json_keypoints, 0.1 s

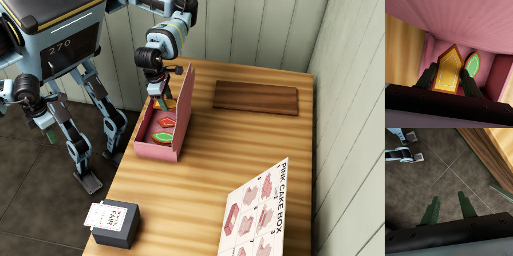R 405 -299 162, 0 0 -100, 100 0 0, 40. L 540 102 122, 20 14 -97, 56 -83 -1, 53. Base. Camera 1289 -510 1118, -46 45 -77, 71 71 -1
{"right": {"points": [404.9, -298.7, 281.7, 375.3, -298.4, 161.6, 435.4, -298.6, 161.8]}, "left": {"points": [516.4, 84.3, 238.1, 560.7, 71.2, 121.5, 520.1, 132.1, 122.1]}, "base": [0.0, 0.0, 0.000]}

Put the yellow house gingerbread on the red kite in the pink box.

{"right": {"points": [404.8, -298.5, 281.8, 375.3, -298.2, 161.7, 435.3, -298.3, 161.9]}, "left": {"points": [518.0, 81.5, 237.9, 562.0, 70.1, 121.6, 523.9, 127.2, 121.9]}, "base": [0.2, 0.1, 0.000]}
